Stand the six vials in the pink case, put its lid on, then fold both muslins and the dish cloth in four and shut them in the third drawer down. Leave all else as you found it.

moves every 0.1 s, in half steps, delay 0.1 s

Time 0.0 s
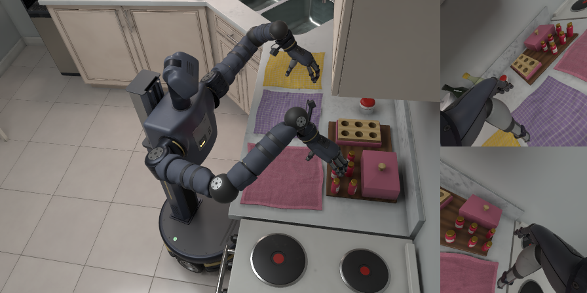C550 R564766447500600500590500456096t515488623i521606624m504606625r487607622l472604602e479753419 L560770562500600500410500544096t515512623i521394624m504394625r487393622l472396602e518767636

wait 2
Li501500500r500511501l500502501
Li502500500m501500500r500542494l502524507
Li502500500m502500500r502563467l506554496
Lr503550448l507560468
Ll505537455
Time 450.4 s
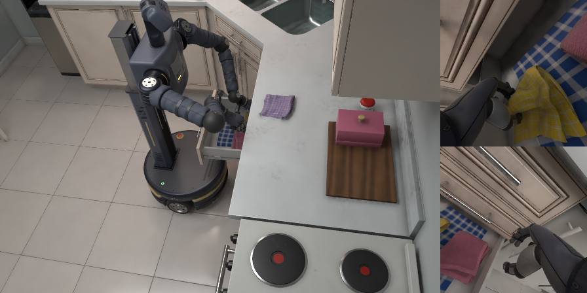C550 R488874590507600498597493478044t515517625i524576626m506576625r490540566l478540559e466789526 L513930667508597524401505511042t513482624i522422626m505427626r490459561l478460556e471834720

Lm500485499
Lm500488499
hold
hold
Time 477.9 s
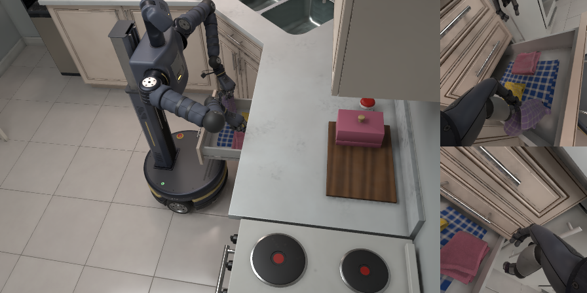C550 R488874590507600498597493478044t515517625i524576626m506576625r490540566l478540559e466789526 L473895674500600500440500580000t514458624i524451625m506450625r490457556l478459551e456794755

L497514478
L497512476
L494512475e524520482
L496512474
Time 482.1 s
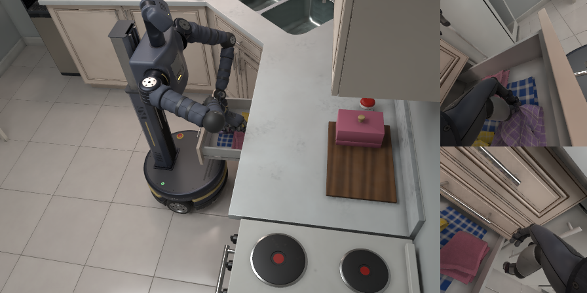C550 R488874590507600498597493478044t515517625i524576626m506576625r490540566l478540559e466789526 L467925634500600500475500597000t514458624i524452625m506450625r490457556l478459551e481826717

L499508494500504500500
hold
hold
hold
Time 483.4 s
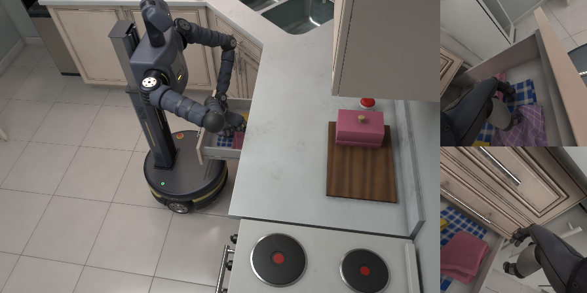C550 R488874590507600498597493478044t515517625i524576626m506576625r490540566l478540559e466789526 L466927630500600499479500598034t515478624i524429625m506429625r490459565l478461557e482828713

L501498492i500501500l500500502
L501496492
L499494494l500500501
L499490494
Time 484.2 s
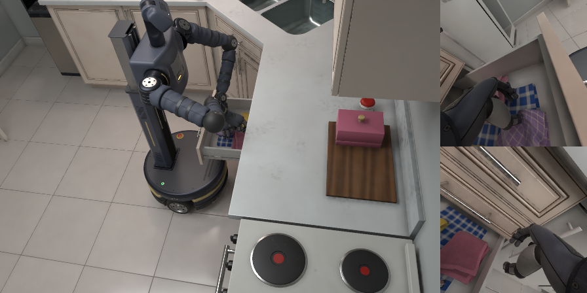C550 R488874590507600498597493478044t515517625i524576626m506576625r490540566l478540559e466789526 L466924628500600499479500598032t515477625i524430625m506430625r490459566l478461559e483827711

L500476502e512482500
L500478502500498500500
L503480506
L503476510500498500500
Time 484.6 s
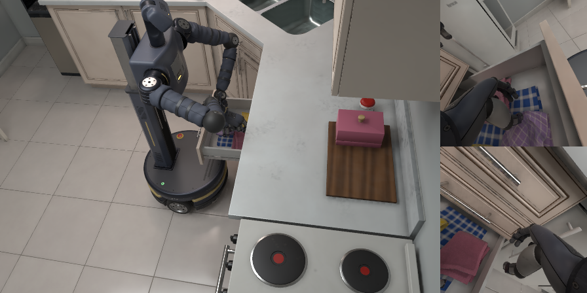C550 R488874590507600498597493478044t515517625i524576626m506576625r490540566l478540559e466789526 L467919628500600499479501598032t515477625i524430625m506430625r490459566l478461559e485823712

L506468513500496500500
L506464513500496500500
L506464513500496500500
L506468511
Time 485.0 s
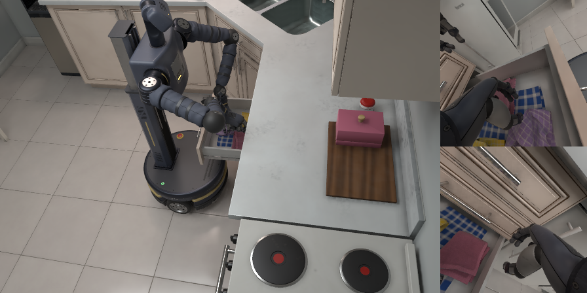C550 R488874590507600498597493478044t515517625i524576626m506576625r490540566l478540559e466789526 L468913630500600499476501597032t515477625i524430625m506430625r490459566l478461559e486819716

L504474512500498500500
L503482508
L503488506500498500500e506488501
L500494502e506492497
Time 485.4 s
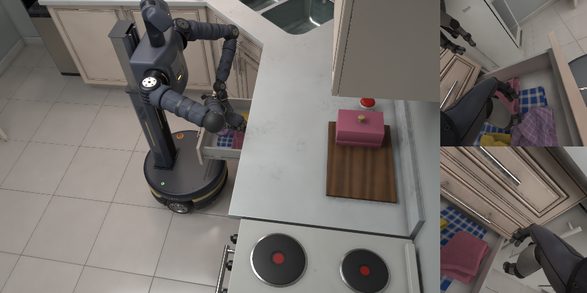C550 R488874590507600498597493478044t515517625i524576626m506576625r490540566l478540559e466789526 L469907632500600499474501597032t515477625i524430625m506430625r490459566l478461559e487815720

Le502498498
hold
hold
L500500502502494502500
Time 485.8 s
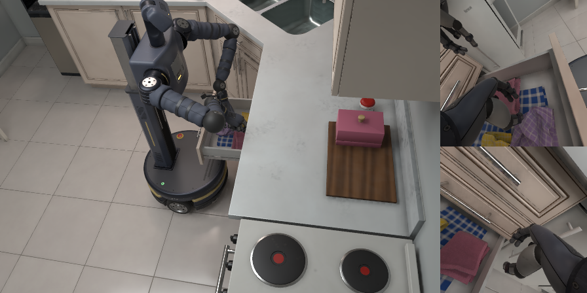C550 R488874590507600498597493478044t515517625i524576626m506576625r490540566l478540559e466789526 L469907633500600499474501597032t515477625i524430625m506430625r490459566l478461559e487814719

L501502506502488502500
L502502512502482502500
L502504514502476502500
L502504516502474502500
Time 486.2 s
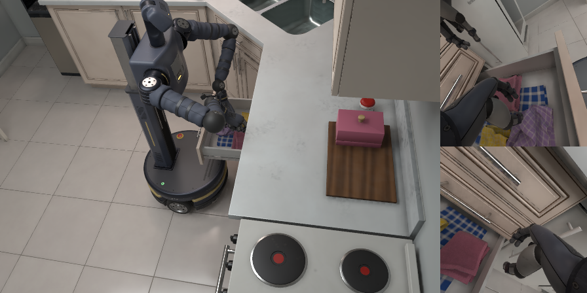C550 R488874590507600498597493478044t515517625i524576626m506576625r490540566l478540559e466789526 L469907634499600501464499593032t515477625i524430625m506430625r490459566l478461559e486815721

L502504514502474502500
L502504514502474502500
L502506516502472502500
L502506516502472502500
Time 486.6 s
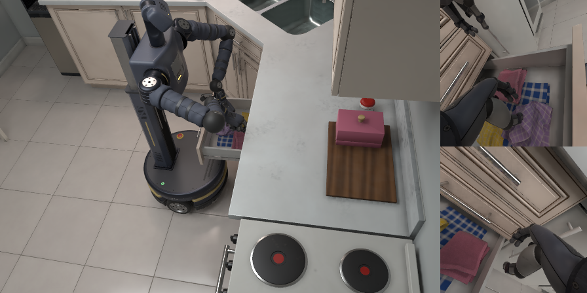C550 R488874590507600498597493478044t515517625i524576626m506576625r490540566l478540559e466789526 L469908638497600502446497584032t515477625i524430625m506430625r490459566l478461559e481819724

L500504514502474502500
L502504514502474502500e490510503
L502504516502474502500
L502504514502474502500
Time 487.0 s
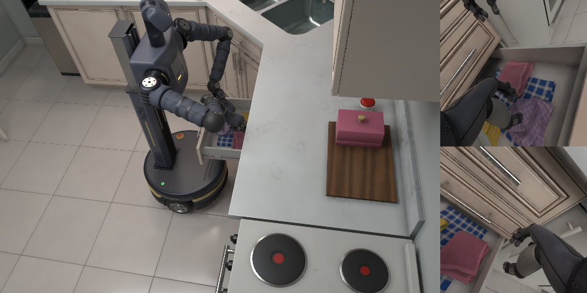C550 R488874590507600498597493478044t515517625i524576626m506576625r490540566l478540559e466789526 L470909641495600503430494572032t515477625i524430625m506430625r490459566l478461559e478822726

L502506514504474501500
L502506516504474501500
L502504516502474502500
L500504516502474502500
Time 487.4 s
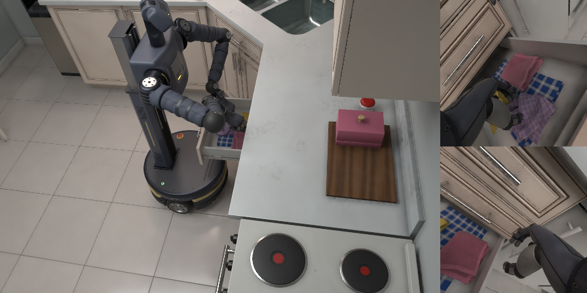C550 R488874590507600498597493478044t515517625i524576626m506576625r490540566l478540559e466789526 L470910644493600504418492556032t515477625i524430625m506430625r490459566l478461559e475825727

L502504514502474502500e493508497
L502506512502478502500
L504504512502482502500
L501502508502486502500
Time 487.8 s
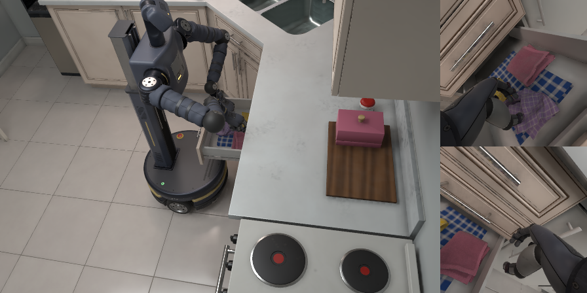C550 R488874590507600498597493478044t515517625i524576626m506576625r490540566l478540559e466789526 L470911647491599504409490541032t515477625i524430625m506430625r490459566l478461559e473826727

L501502506502490500500
hold
L500500500
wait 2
L498502498
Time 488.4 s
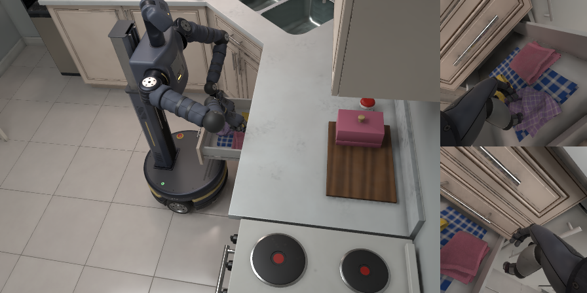C550 R488874590507600498597493478044t515517625i524576626m506576625r490540566l478540559e466789526 L471911648490599504407489535032t515477625i524430625m506430625r490459566l478461559e472828727

L496506499498496500500
L494510499498494498500
L494510501
L496510501500496498500
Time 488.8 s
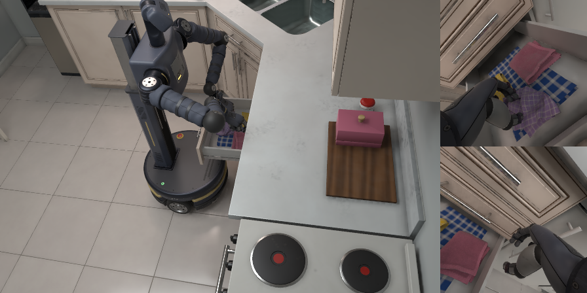C550 R488874590507600498597493478044t515517625i524576626m506576625r490540566l478540559e466789526 L470913648491600503406490533032t515477625i524430625m506430625r490459566l478461559e471829726

L496510499499494496500
L496510499499494496500
L496510501500494498500
L498510500500496498500
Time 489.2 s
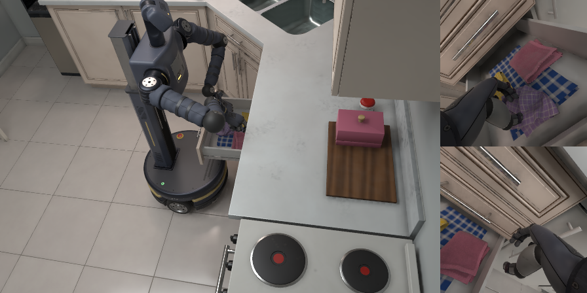C550 R488874590507600498597493478044t515517625i524576626m506576625r490540566l478540559e466789526 L469915648493600502405492529032t515477625i524430625m506430625r490459566l478461559e469831725

L498512500497496496500
L496512499498496498500
L496510499
L498510500500498500500
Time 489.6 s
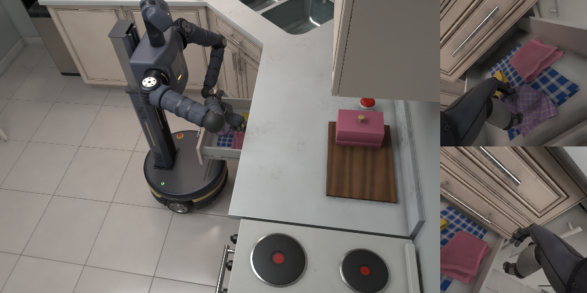C550 R488874590507600498597493478044t515517625i524576626m506576625r490540566l478540559e466789526 L468918648494600501404494527032t515477625i524430625m506430625r490459566l478461559e468833725

L498512500
L496512501
L496512501
L498512500e503504492
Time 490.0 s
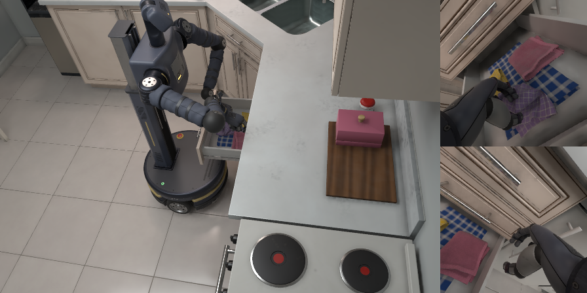C550 R488874590507600498597493478044t515517625i524576626m506576625r490540566l478540559e466789526 L468920648494600501404494526032t515477625i524430625m506430625r490459566l478461559e467834724

L500510498500500498500
L500510498
L498512500
L500510500
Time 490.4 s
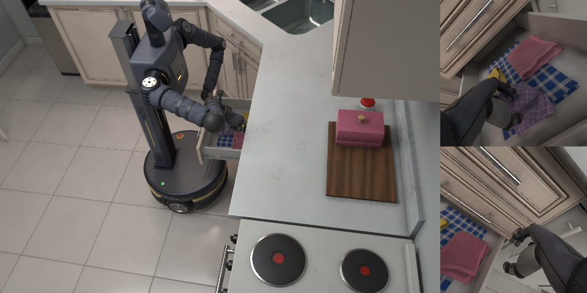C550 R488874590507600498597493478044t515517625i524576626m506576625r490540566l478540559e466789526 L468923648495600501404495526032t515477625i524430625m506430625r490459566l478461559e467835723

L500508500
L500506500
L500504500
hold
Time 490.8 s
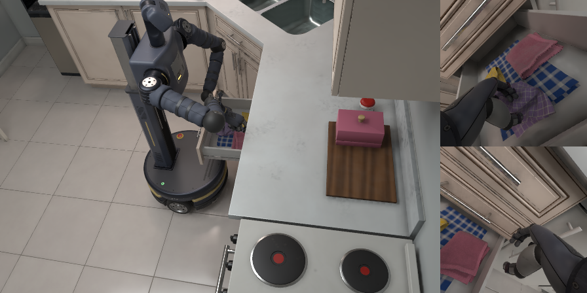C550 R488874590507600498597493478044t515517625i524576626m506576625r490540566l478540559e466789526 L468924648495600501404495526032t515477625i524430625m506430625r490459566l478461559e466836722

hold
Lt500498500
L500500502t500494500i500504500m500505500
L500500502502500500500
Lt499495500i500504500m500505500
Lt499495500i500504500m500505500
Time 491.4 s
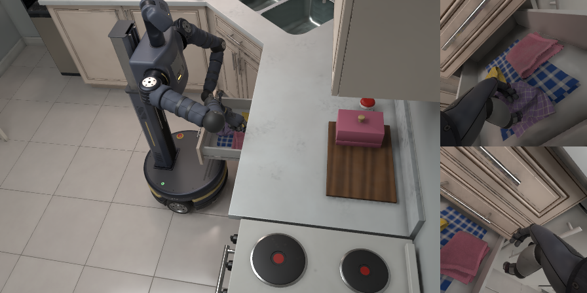C550 R488874590507600498597493478044t515517625i524576626m506576625r490540566l478540559e466789526 L468924648495600501404495526024t516472625i524433625m506434625r490459566l478461559e466836722

Lt500496500i500504500m500505500
Lt500495500i500505500m500505500
Lt500495500i500505500m500505500
Lt500495500i500505500m500505500
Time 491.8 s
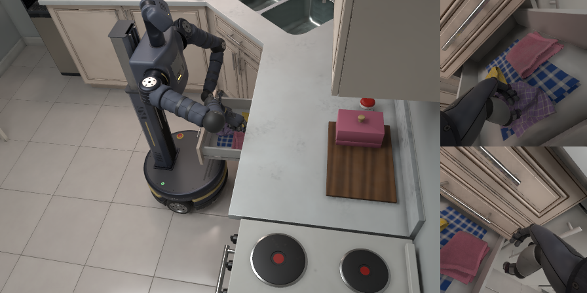C550 R488874590507600498597493478044t515517625i524576626m506576625r490540566l478540559e466789526 L468924648495600502404495526013t515467625i524438625m506439625r490459566l478461559e466836722

Lt500495500i500505500m500505500
Lt500495500i500505500m500505500
Lt500495500i500505500m500505500
Lt500494500i500505500m500505500
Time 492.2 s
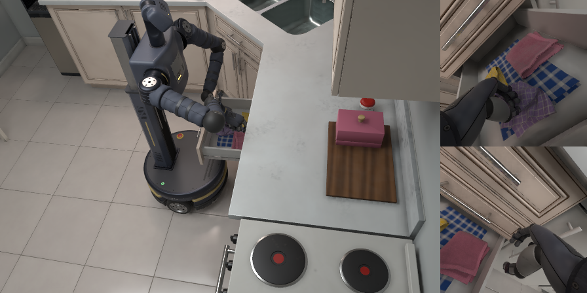C550 R488874590507600498597493478044t515517625i524576626m506576625r490540566l478540559e466789526 L468924648495600502404495526001t515461625i524444625m506446625r490459566l478461559e466836722

Lt500494500i500506500m500505500
Lt500494499i500506499m500505499
Lt501490496i498505498m499505497r500500499
Lt503469487i495515494m498515492r500500497l501500498
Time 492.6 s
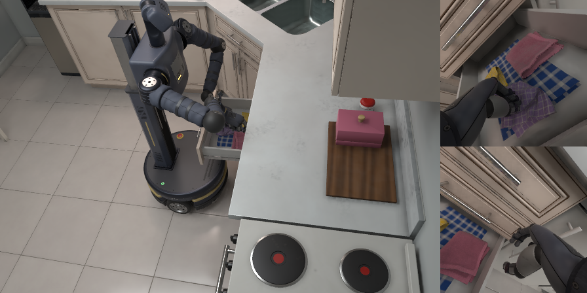C550 R488874590507600498597493478044t515517625i524576626m506576625r490540566l478540559e466789526 L468924648495600502404495526000t515458626i525449626m507450626r490459566l478461559e466836722

Lt506455474i492522489m497522486
Lt507452469i491524487m497524484r500500497l501500497
Li490521488
L500498500t505467480i494514493m498515490
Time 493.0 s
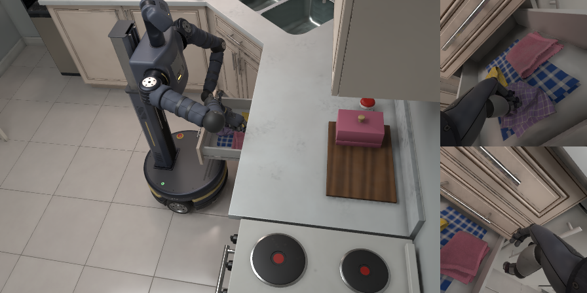C550 R488874590507600498597493478044t515517625i524576626m506576625r490540566l478540559e466789526 L468924648495600502404495526000t515450624i524453625m506453625r490459563l479461557e466836722

L500496500t501495495i499498498m500496497r500500501l500500501
L500492500t500523501i500480501m501479500r500500502l500500503
L500488500t499528502i501480501m500480501
L498486500t499528503i501483500m500481502r500500502
